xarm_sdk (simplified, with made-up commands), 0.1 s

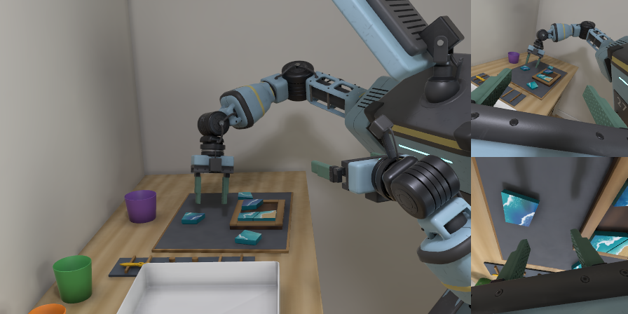R 522 -444 74, 17 24 -95, -98 10 -15, 63. L 432 111 299, 0 -100 -7, -100 0 -2, 110. Base. Camera 930 927 567, -32 -91 -25, -94 35 -5
right.set_servo_cartesian([522.0, -444.4, 74.1, -170.8, 14.9, -93.2])
right.set_gripper_position(486)
left.set_servo_cartesian([432.1, 111.4, 298.8, -166.7, -85.9, -103.4])
left.set_gripper_position(850)
base.move(0.0, 0.0, 0.0)

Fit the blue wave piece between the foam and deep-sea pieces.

right.set_servo_cartesian([537.9, -454.7, 73.6, -172.1, 18.3, -102.6])
left.set_servo_cartesian([432.2, 111.4, 298.8, -166.8, -85.9, -103.3])
base.move(-0.1, 0.2, 0.0)
